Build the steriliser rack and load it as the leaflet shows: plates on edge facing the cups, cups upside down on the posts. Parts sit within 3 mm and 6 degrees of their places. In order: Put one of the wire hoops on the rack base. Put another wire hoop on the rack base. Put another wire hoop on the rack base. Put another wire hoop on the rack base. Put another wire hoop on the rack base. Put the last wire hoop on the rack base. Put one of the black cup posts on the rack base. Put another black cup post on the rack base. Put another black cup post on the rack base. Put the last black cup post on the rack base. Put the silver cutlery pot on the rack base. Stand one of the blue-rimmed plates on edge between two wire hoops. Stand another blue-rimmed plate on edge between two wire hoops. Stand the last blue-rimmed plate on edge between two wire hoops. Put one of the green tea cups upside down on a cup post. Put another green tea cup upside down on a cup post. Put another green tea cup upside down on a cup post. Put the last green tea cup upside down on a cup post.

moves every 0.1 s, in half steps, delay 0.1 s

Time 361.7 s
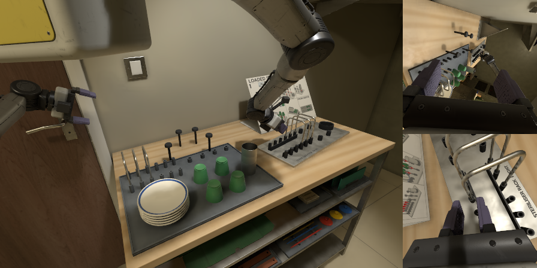C527 R578599444572565526534500406026e560509378 L392556417575545548544411514094e364550315

R399484463493498515540
R395488462492498517540e508488497
R393490462492498519540
R393490462492498519535
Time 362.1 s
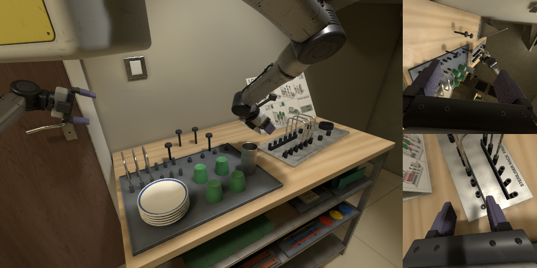C527 R559595436565572524535500406059e563506376 L392556417575545548544411514094e364550315

R393490458490498519500
R391492458490498519500
R391490462492496519500
R391490462492496519500e482510516
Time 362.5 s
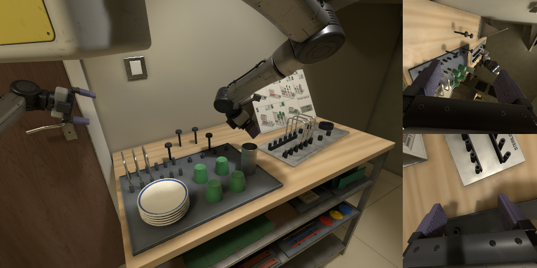C527 R537592428554581521536499407094e563506376 L392556417575545548544411514094e364550314

R391488460492498517500
R393488460490498517500
R391490460490498519500
R393490460492498519500
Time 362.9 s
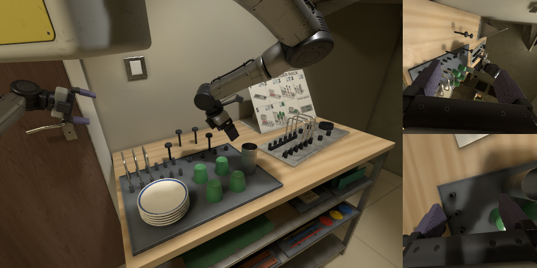C527 R515590420543589517539499408094e559509380 L392556417575545548544411514094e364550314

R391488460492498519500
R391488460492498517500
R393488460492496517500
R393488460492496519500e454526524
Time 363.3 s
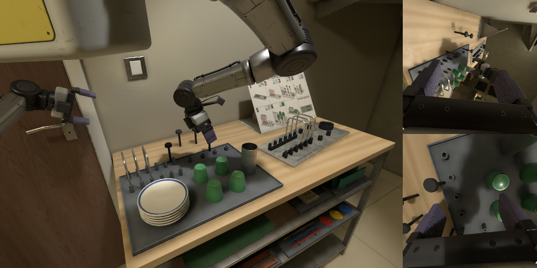C527 R493588412531594512540499408094e552515383 L392556417575545548544411514094e364550314

R393488460492498519500
R393488462492498519500
R391488460492498519500
R393488460490498517500
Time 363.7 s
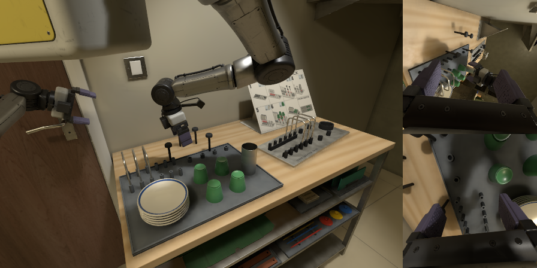C527 R471585404518598508542500409094e542521387 L392556417575545548544411514094e364550314

R393488460490496517500
R397492463492496517500
R415498466495498516500
R438504476495500512500
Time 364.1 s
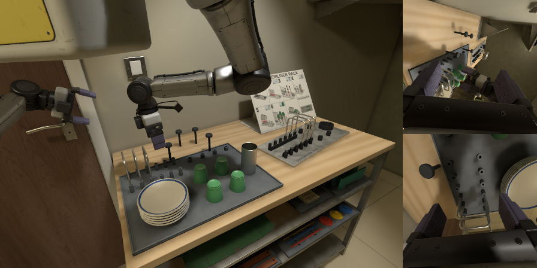C527 R449583395505600502544499410094e528529390 L392556417575545548544411514094e364550314

R467504489
hold
R500500500
hold
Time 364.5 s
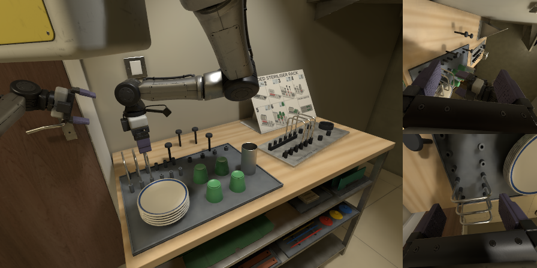C527 R441583392500600500544499410094e522532390 L392556417575545548544411514094e364550314

R500502500
R502518498502500502500
R502538498
R504552496
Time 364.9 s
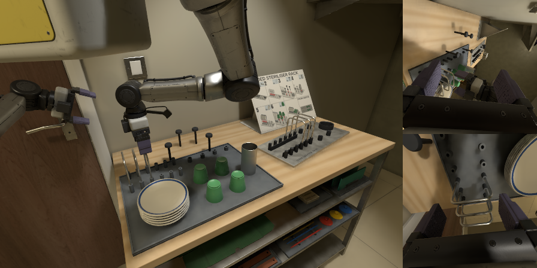C527 R441585392500600500544500410094e522532389 L392556417575545548544411514094e364550314

R500554500500498500500
R500552500
R500544500
R500526500
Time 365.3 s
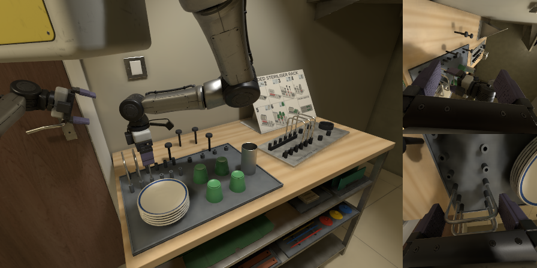C527 R441596392500600500545500411094e522535386 L392556417575545548544411514094e364550314

R500510500
hold
R500500500500500500460
R500500500500500500460
R500500500500500500460
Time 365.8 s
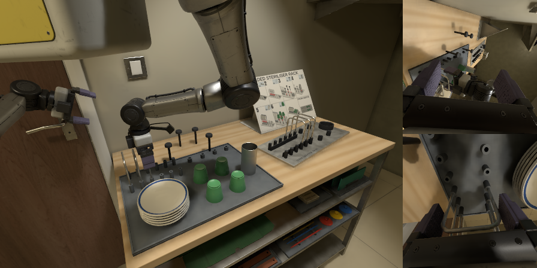C527 R441599392500600500545500411094e521536385 L392556417575545548544411514094e364550314

hold
hold
R500500500500500500460
R500500500500500500490
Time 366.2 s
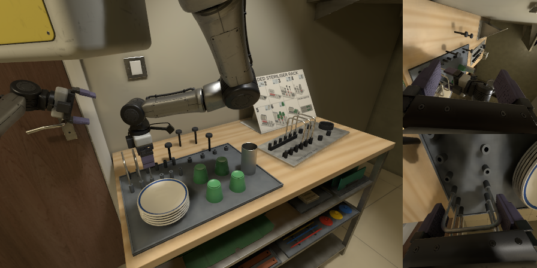C527 R441599392500600500545500411085e521536385 L392556417575545548544411514094e364550314

R500500500500500500490
R500500500500500500490
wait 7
R500480500
R500460500
R500440500
R506432503
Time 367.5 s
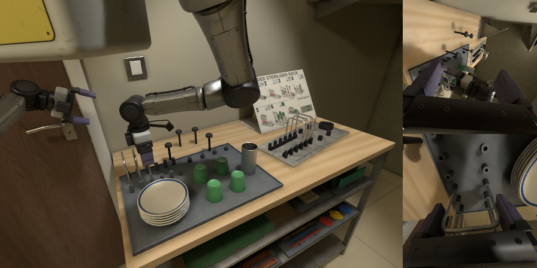C527 R441595392500600500545501411085e522535386 L392556417575545548544411514094e364550314

R531432511
R565444518
R592464526500498500500
R604484530
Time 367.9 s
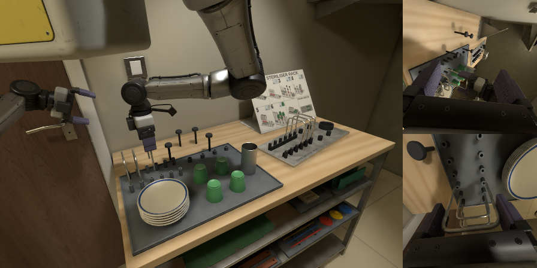C527 R447582394499600501545501411085e529530388 L392556417575545548544411514094e364550314

R608494530500496500500e593446474
R608496530
R610496532
R610498532498498498500
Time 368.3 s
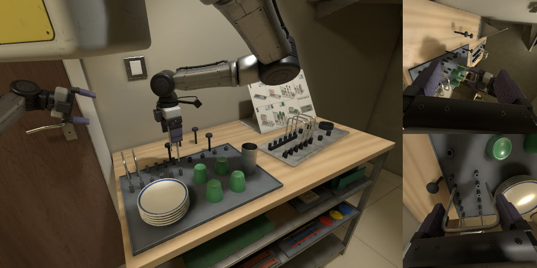C527 R469579400499600501547501412085e548519384 L392556417575545548544411514094e364550314

R610498530
R608498532500496500500
R608500530
R610500532500498500500
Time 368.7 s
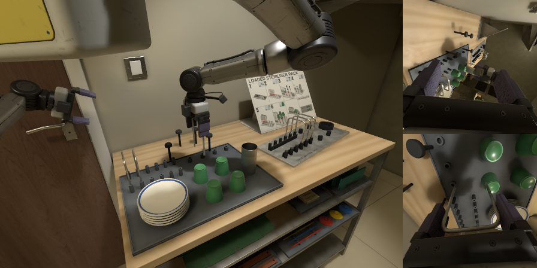C527 R491579406500600500549500413085e563509374 L392556417575545548544411514094e364550314

R610500532500498498500
R610502532500496498500
R608502530
R608502530500498500500
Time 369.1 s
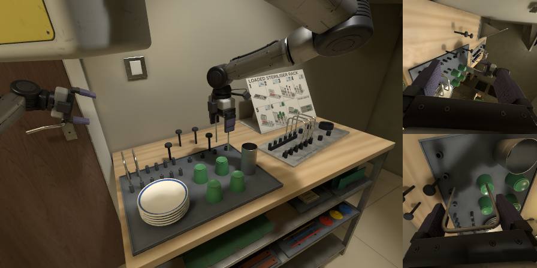C527 R513579413500600500551500414085e572501365 L392556417575545548544411514094e364550314

R610502532502498500500
R610504532500496500500
R610504530e513476485
R608502530500498500500
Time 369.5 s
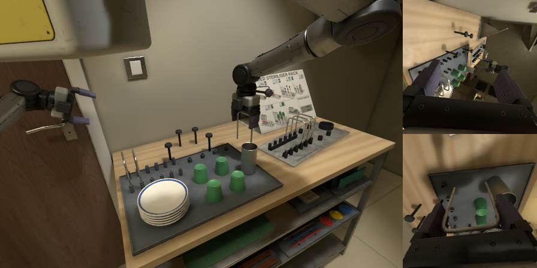C527 R536580419500600500552500415085e576496359 L392556417575545548544411514094e364550314

R608502532502498498500
R608504530500496498500
R608504532
R610502532500498500500
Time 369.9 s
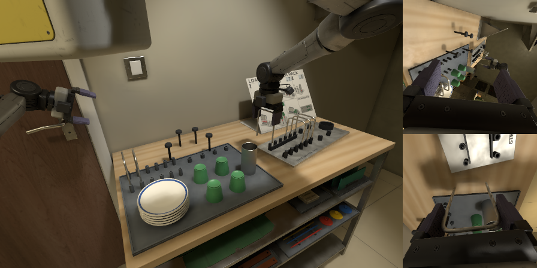C527 R558581426500600500554500416085e578493358 L392556417575545548544411514094e364550314

R608504532500498500500
R600510527500496500500
R570524520
R537536509
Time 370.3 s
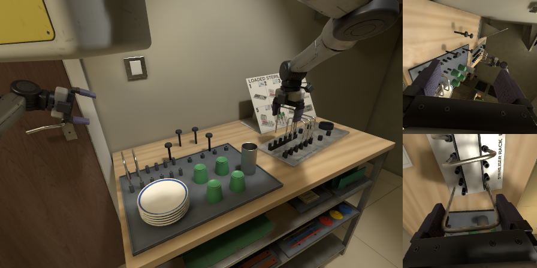C527 R580582432499600500555500417085e576495361 L392556417575545548544411514094e364550314

R512530503
hold
hold
R500500500
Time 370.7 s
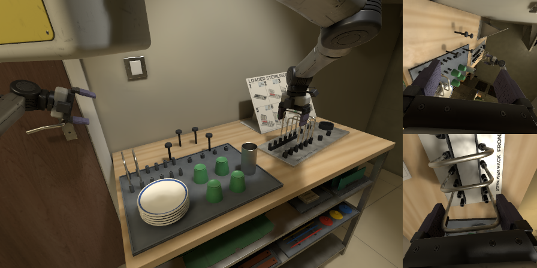C527 R585587433500600500556500417085e573498364 L392556417575545548544411514094e364550314

R500502500
R500506500
R500508500502498502500
R500512500e497500506
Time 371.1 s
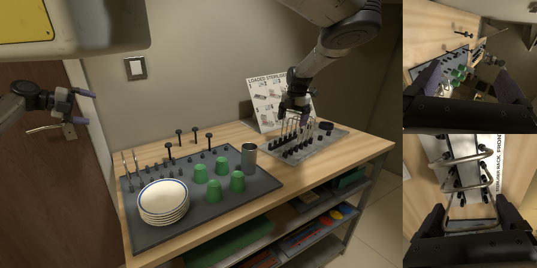C527 R585587433500600500556500417085e573498365 L392556417575545548544411514094e364550314

R502512500
R502510502
R500512500
R500512498
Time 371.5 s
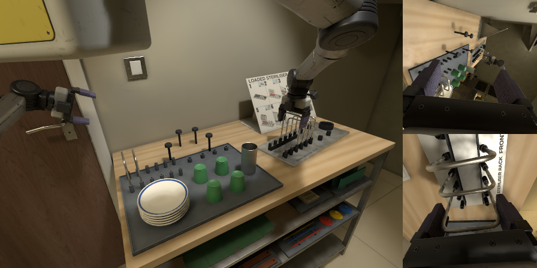C527 R585590433499600501557501418085e572499366 L392556417575545548544411514094e364550314

R500512500
R500510500
R500510500
R500512500
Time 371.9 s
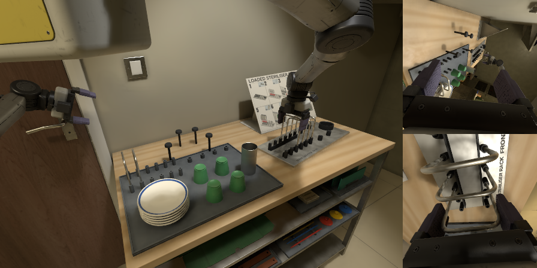C527 R585592433499600500557501418085e571501366 L392556417575545548544411514094e364550314

R500512500
R500512500
R500512500
R500512500
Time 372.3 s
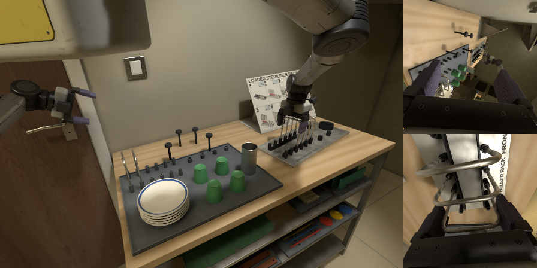C527 R585595433499600501557501418085e570502367 L392556417575545548544411514094e364550314

R500510500
R500510500
R500512500
hold
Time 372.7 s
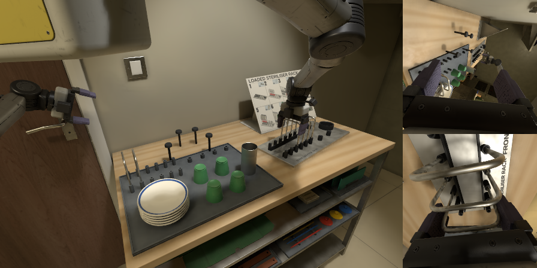C527 R585597433499600501557501418085e569504368 L392556417575545548544411514094e364550314

hold
R500500500
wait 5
R500500500500500500510
hold
hold
hold
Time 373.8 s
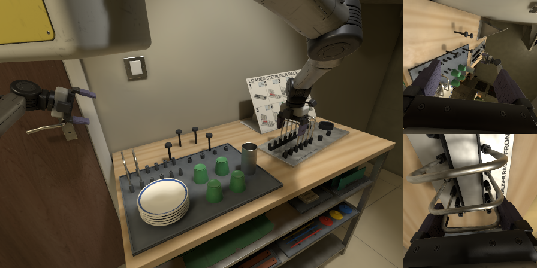C527 R585598433499600500557501418085e569504368 L392556417575545548544411514094e364550314

hold
hold
hold
hold
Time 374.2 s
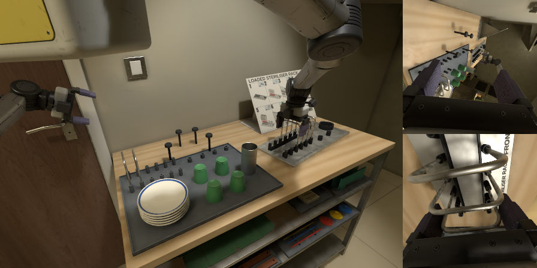C527 R585598433499600500557501418094e569504368 L392556417575545548544411514094e364550314

R502496500
R502476500
R500450500
R498420500
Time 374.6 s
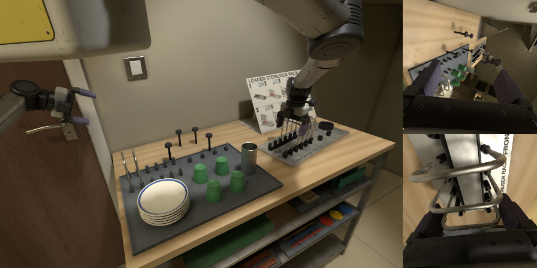C527 R585596433499600500557501418094e569503368 L392556417575545548544411514094e364550314

R490404497
R459422488
R422456477500502502500
R394488468500504502500e514482475
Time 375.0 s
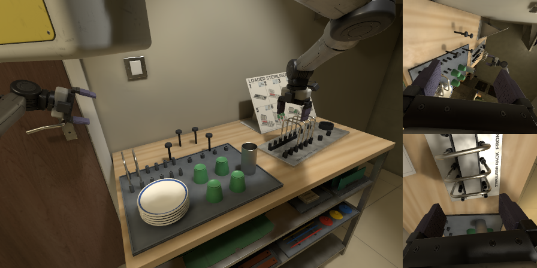C527 R582579432499600501557501418094e576494361 L392556417575545548544411514094e364550314

R388500468
R388504468500502500500
R388506468500502500500
R386506468500504500500
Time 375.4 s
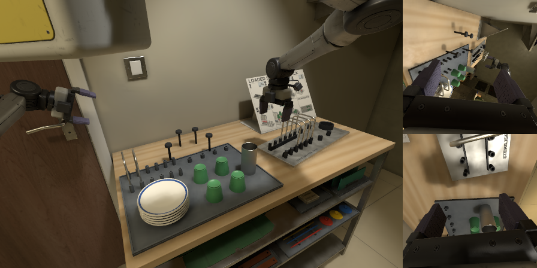C527 R560578426499600501555501416094e578491356 L392556417575545548544411514094e364550314

R388506468
R390506468498502502500
R390506468498502502500e486518525
R388504468500504500500
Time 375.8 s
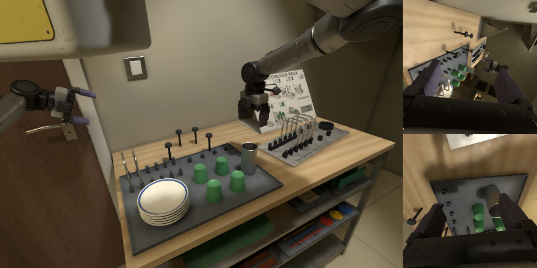C527 R538579419499600501553501415094e577495358 L392556417575545548544411514094e364550314

R388504468500504500500
R388504468
R390506468500502500500
R390504468500502500500
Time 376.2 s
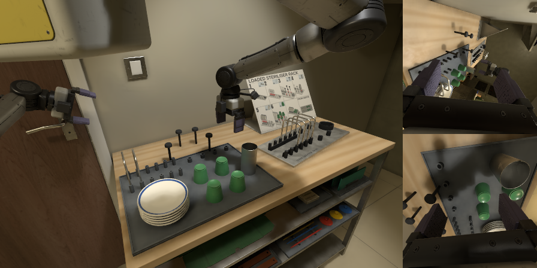C527 R515580412499600501551501414094e573500364 L392556417575545548544411514094e364550314

R391506466500504500500
R388504468
R388506468498502500500e441546551
R388504468498502500500
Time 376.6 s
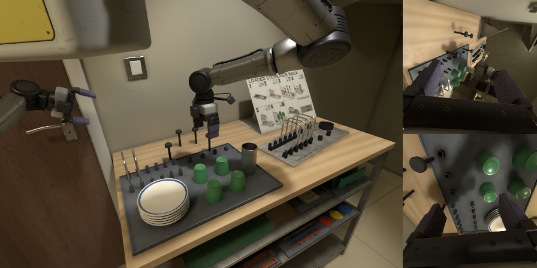C527 R493581406500600501549501413094e563510372 L392556417575545548544411514094e364550314

R390504470500504500500
R390504468
R391504466500502502500
R388504468500502500500
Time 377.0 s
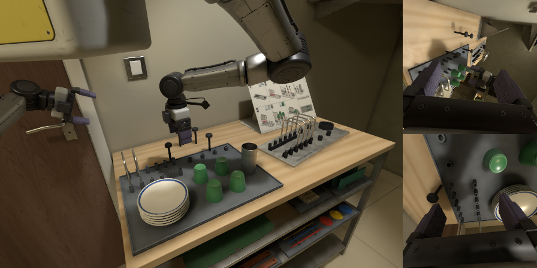C527 R470581399500600501548501412094e548520382 L392556417575545548544411514094e364550314

R388504468500504500500
R390506468
R394504468500502500500
R412502474500502500500
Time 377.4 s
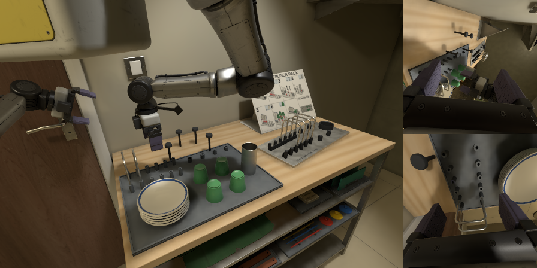C527 R447582392500600500546501411094e529530388 L392556417575545548544411514094e364550314

R433502482
R467502491
hold
hold
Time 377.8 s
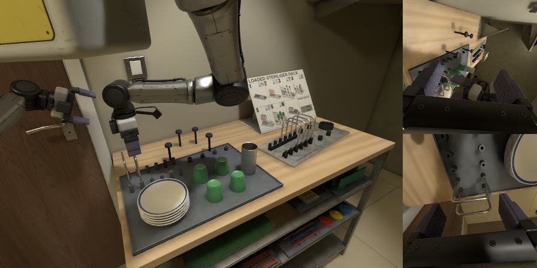C527 R433583388500600500545500411094e515535389 L392556417575545548544411514094e364550314

hold
R500518500
R500538498
R500554498
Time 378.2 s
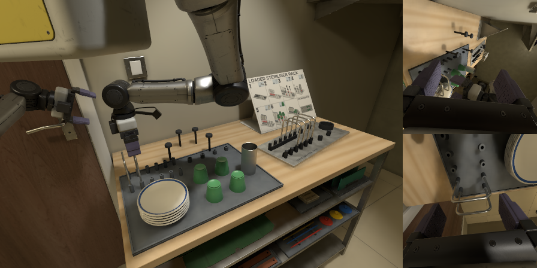C527 R433584388500600500545501411094e515535389 L392556417575545548544411514094e364550314

R500556498
R500552500
R500544500
R500528500
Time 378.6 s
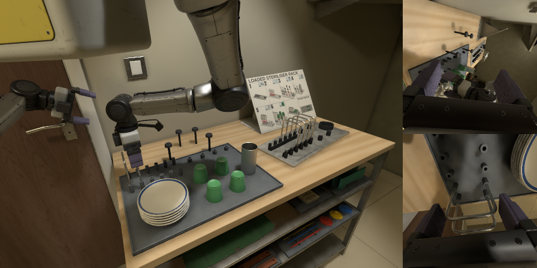C527 R433595388500600500545500411094e514538386 L392556417575545548544411514094e364550314

hold
hold
R500498500500500500460
R500500500500500500460
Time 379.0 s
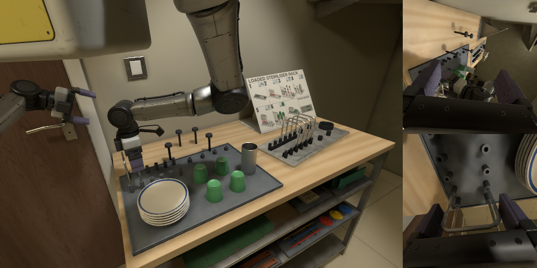C527 R433598388500600500545500411094e514539385 L392556417575545548544411514094e364550314

R500500500500500500460
hold
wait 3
R500500500500502500460
R500500500500500500490
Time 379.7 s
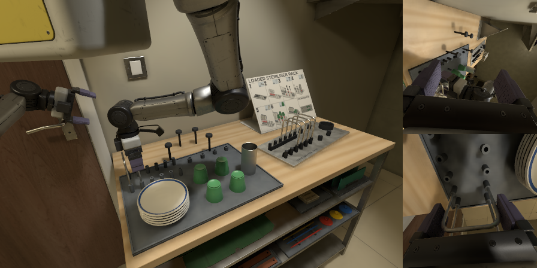C527 R433598388500600500545500411086e514539385 L392556417575545548544411514094e364550314

R500500500500500500490
R500500500500500500490
hold
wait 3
R500480500
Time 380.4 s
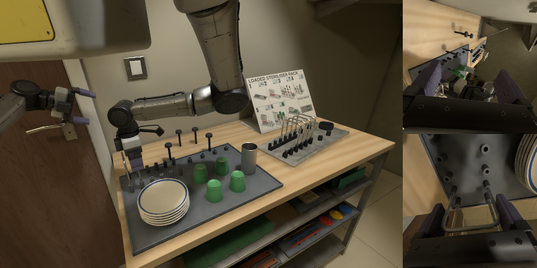C527 R433598388500600500544500410085e514539385 L392556417575545548544411514094e364550314

R500460500
R500436500
R504424500e508474527
R525418508
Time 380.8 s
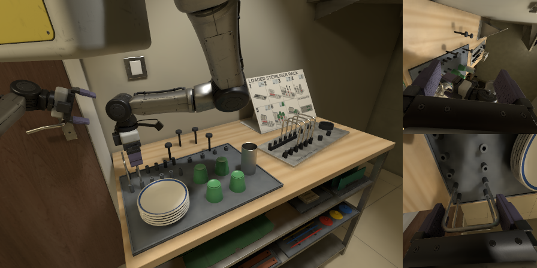C527 R433591388500600500544501410085e515538386 L392556417575545548544411514094e364550314

R555424517498498500500
R586448524
R604470528500498500500
R612484530500496500500
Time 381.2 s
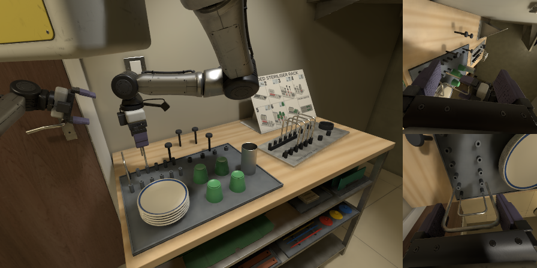C527 R443576391499600500545500411085e525530390 L392556417575545548544411514094e364550314

R612486530
R612486530500498498500
R612486530500498498500
R612486530500496500500
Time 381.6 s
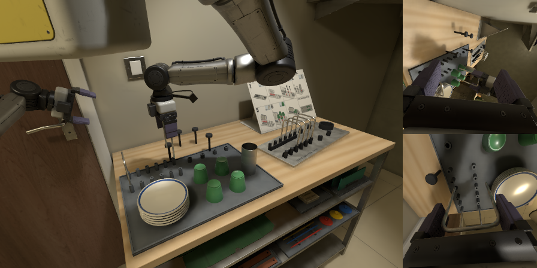C527 R466573397500600500547500412085e546520384 L392556417575545548544411514094e364550314

R614484532
R614484532500498500500
R612484530500498498500
R612484530500496498500
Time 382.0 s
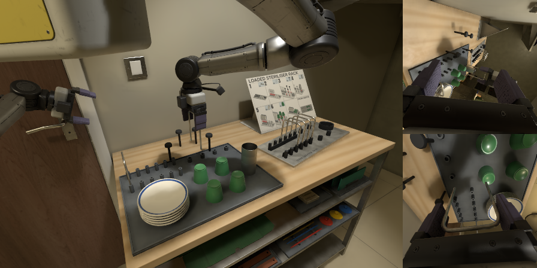C527 R489570403499600500549500413085e564508374 L392556417575545548544411514094e364550314

R612484532
R614486532500498500500
R612486530500498500500
R612494530500496500500
